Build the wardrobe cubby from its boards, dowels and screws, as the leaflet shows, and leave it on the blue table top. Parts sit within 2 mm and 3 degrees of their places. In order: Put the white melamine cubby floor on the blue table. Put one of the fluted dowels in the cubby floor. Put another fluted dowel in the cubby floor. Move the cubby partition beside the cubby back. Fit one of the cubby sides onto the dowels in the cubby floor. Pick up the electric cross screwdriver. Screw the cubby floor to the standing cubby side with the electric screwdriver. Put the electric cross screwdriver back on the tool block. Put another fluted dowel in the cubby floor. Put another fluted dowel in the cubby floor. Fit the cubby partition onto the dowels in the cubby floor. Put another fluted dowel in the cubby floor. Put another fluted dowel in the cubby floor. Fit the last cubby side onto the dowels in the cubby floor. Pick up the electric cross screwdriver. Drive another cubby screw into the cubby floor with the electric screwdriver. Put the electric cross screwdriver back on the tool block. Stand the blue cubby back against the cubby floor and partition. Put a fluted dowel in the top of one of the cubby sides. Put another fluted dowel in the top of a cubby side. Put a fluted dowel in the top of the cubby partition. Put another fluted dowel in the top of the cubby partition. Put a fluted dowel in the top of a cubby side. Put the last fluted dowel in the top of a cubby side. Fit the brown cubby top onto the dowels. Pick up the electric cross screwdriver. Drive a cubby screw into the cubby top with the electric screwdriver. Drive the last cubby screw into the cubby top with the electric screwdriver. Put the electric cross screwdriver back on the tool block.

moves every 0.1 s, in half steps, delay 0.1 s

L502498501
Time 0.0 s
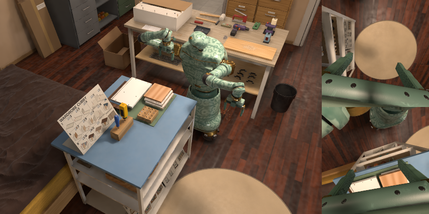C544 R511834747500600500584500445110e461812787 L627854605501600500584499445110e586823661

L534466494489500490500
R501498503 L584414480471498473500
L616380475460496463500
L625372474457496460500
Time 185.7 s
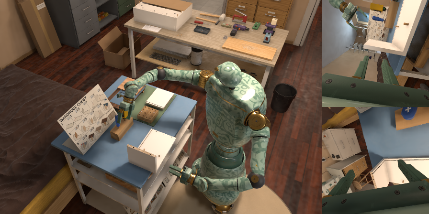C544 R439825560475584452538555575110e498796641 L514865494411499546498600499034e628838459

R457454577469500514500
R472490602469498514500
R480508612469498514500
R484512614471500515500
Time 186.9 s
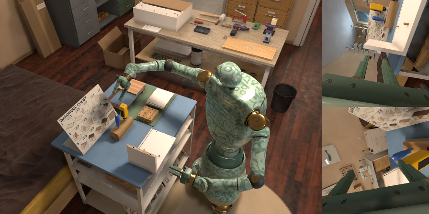C544 R426815604460544420519590540110e514805676 L514865494411499546498600499034e628838459

B497498500
R502502501 B493495500
B488491500
B483488500
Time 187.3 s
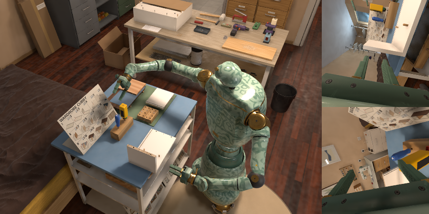C544 R427815607460544420519590540110e515805680 L515865496411499546498600499034e629838462

B479485500
B475482500
B471479500
B467476499
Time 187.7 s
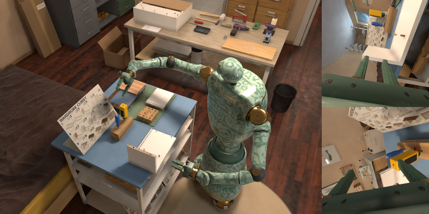C544 R431815616460544420519590540110e519805688 L519865506411499546498600499034e632838471

B464473499
B461471500
B459470500
B457469499
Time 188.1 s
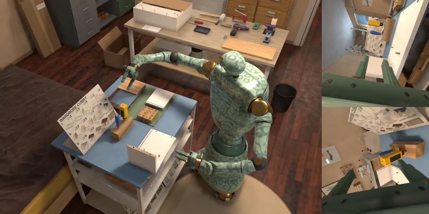C544 R438815635460544420519590539110e526805707 L526865525411499546498600499034e639838489

B456468500
B458468501
B457469501
B456471498
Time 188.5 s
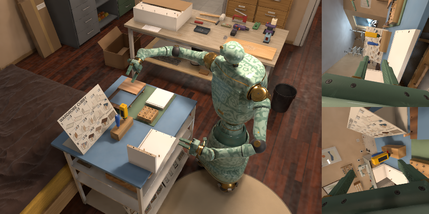C544 R445817658460544419520590539110e533805727 L533865547411499546499600499034e648837511

B457470497
B459470499
B461472500
B464474500
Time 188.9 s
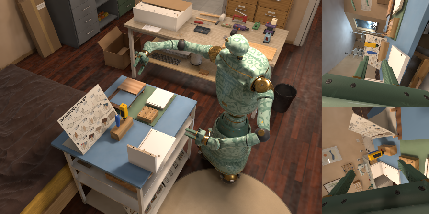C544 R455816681459544420520590539110e542805749 L543864569412499547498600499034e656837532

B468475500
L494508495 B472478500
B476482500
B479485500
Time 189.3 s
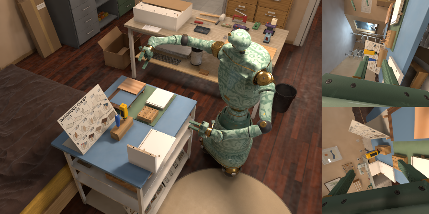C544 R462815698459544420519590539110e549805766 L550864586412499547498600499034e663837549

B484488500
B489492500
L494508493 B494496500
B499496500
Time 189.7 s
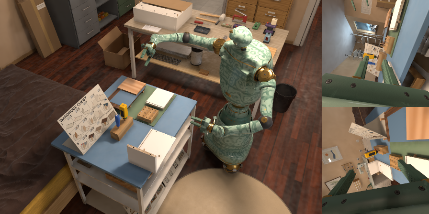C544 R466815706459543420519590539110e552805774 L553864595412499547498600499034e667837558

B503489500
B505476499
B507465499
B510457499
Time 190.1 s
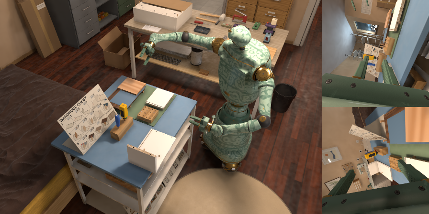C544 R461815712459544420519590539110e546805783 L548864600412498547498600499034e659837566

B512452500
B512452500
B509454498
B508460498
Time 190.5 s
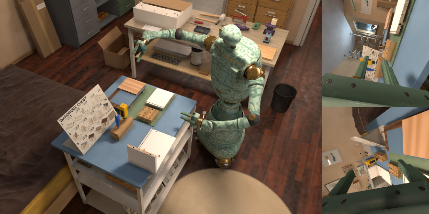C544 R447815723459544420520590540110e535805796 L534866612412498547498600499034e648837577

B506471500
B503484501
hold
hold
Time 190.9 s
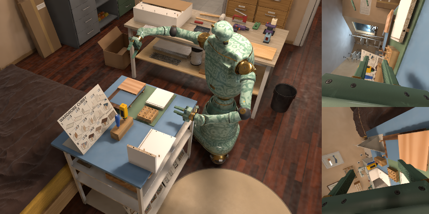C544 R438816735459544420520590539110e527805806 L524865624412499547498600499034e638837587

hold
hold
hold
hold
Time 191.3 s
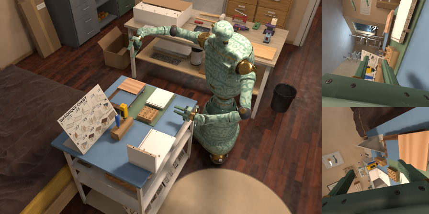C544 R438816735459544420520590539110e527805806 L525865623412499547498600499034e638837587

hold
hold
hold
R503538504
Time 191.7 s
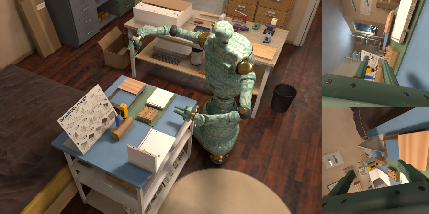C544 R438816735459544420520590539110e527805806 L525865623412499547498600499034e638837587

R503578504
R503608504497500501500
R505624504
R505630504
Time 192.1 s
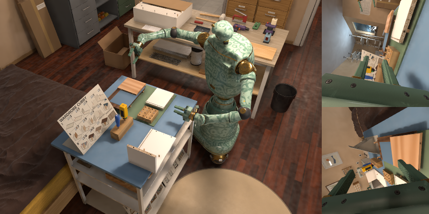C544 R439834736459543420519590538110e528809807 L525865623412499547498600499034e638837587

R504630506500502500500
R503618504
R504596502
R504554502
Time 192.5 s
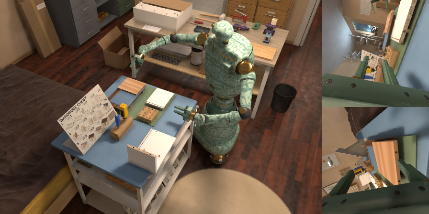C544 R439861737458543420520591538110e529820804 L525865623412499547498600499034e638837587

R502516501500500500500
hold
hold
hold
hold
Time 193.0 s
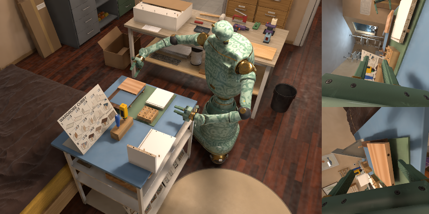C544 R439866737458542420520591538110e529824802 L525865623412499547498600499034e638837587

hold
R502496501
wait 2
R500498500
hold
R498502495
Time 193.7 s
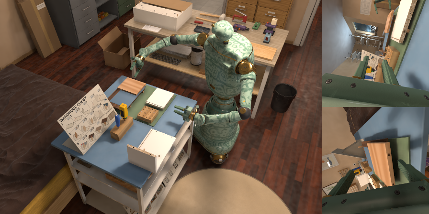C544 R439865737458543420520591538110e529824802 L525865623412499547498600499034e638837587

R492506485
R488510479
R487510476
R489512477
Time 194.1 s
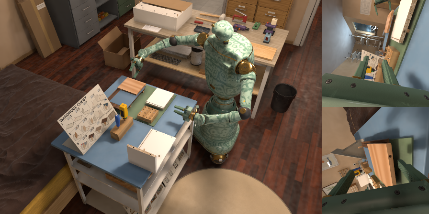C544 R437867734458542420520591538110e527825799 L525865623412499547498600499034e638837587

R488510479
R487510481
R488510479
R492510479
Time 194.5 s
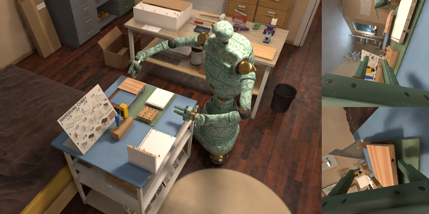C544 R434870728458542420520591538110e524828791 L525865623412499547498600499034e638837587

R491508481
R494498489493500506500
R501482498480500510500
R504478506477500511500
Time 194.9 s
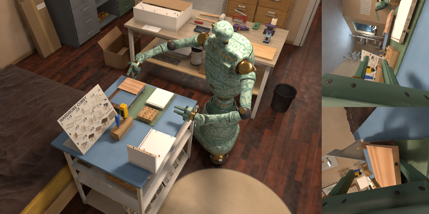C544 R432871725457538418517593534110e524831789 L525865623412499547498600499034e638837587

R502486505
hold
hold
R501496498498500499460
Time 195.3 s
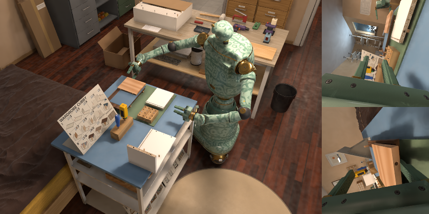C544 R432868726456530415513596526110e525833789 L525865623412499547498600499034e638837587

R500496500498500499460
R502496501500500500460
R502498501500500500460
R502498501500500500460
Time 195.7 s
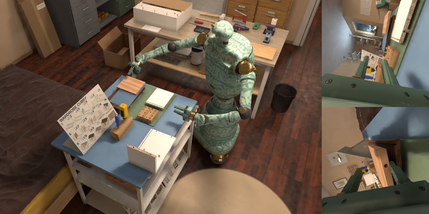C544 R432868726456529415514596526054e525833789 L525865623412499547498600499034e638837587

R500496500500500500461
R502498501
hold
hold
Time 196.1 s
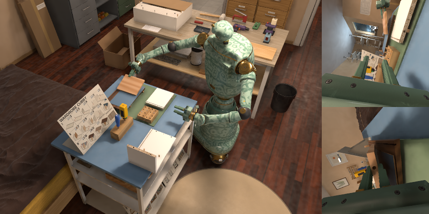C544 R432869726456530415514596526015e525833789 L525865623412499547498600499034e638837587

hold
hold
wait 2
R502494501
hold
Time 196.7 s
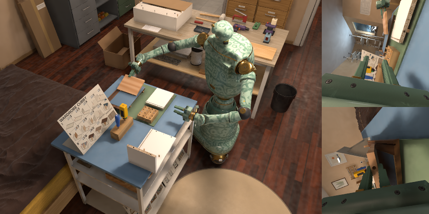C544 R432869726456530415514595527016e525833789 L525865623412499547498600499034e638837587

hold
R503496499
hold
R504486502
R503468504
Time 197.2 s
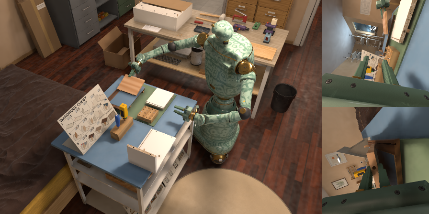C544 R432868726456530415514595527016e525833789 L525865623412499547498600499034e638837587

R502446505
R503426504497500501500
R504404502
R506388496500500500500
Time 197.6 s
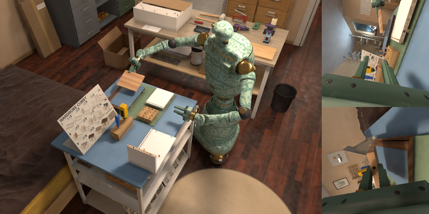C544 R433855727456530416514595527016e525827794 L525865623412499547498600499034e638837587

R520396476509500495500
R544426448521500488500
R565458427530498483500
R574484418533498480500
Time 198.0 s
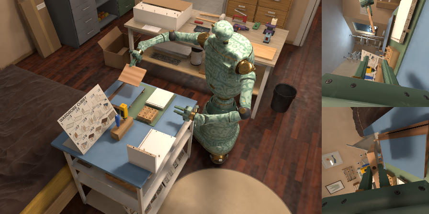C544 R440837718458545421520590540016e524813801 L525865623412499547498600499034e638837587

R575498416536500479500
R575502416536500479500
R577502417538500480500
R577502417538500480500
